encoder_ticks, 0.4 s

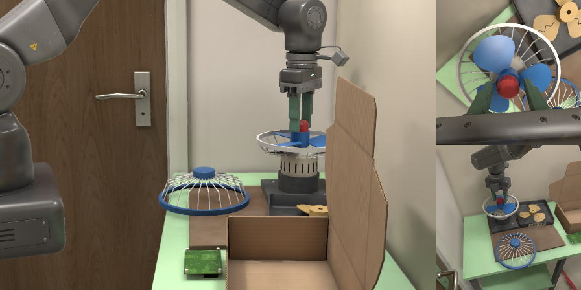R joints -15 55 60 0 64 67, 686 100 171, 0 -1 -100, -78 -62 0, 49. Torso joints 466. Camera 104 -1015 416, 33 92 -23, 94 -33 0
1876,2677,2734,2044,2780,2807,49,466

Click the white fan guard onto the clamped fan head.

1877,2661,2730,2049,2798,2801,65,466
